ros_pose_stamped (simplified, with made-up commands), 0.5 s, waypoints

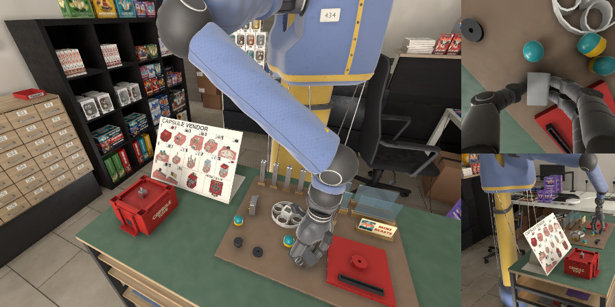R 708 -183 31, 0 1 -100, -52 85 1, 37, tips 0 -30 177, 15 29 178, -15 29 178. Base. Camera 1083 -393 650, -84 -4 -55, -3 100 -2
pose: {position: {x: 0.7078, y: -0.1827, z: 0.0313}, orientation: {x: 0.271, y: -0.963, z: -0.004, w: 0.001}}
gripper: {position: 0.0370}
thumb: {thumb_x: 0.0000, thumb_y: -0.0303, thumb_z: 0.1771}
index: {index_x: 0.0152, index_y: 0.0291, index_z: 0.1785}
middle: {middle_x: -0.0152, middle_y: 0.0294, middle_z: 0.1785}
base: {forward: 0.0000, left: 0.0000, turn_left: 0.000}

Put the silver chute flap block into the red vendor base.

pose: {position: {x: 0.7059, y: -0.1867, z: 0.0493}, orientation: {x: 0.278, y: -0.961, z: -0.002, w: 0.002}}
gripper: {position: 0.0186}
thumb: {thumb_x: 0.0000, thumb_y: -0.0003, thumb_z: 0.1638}
index: {index_x: 0.0152, index_y: 0.0052, index_z: 0.1696}
middle: {middle_x: -0.0152, middle_y: 0.0054, middle_z: 0.1696}
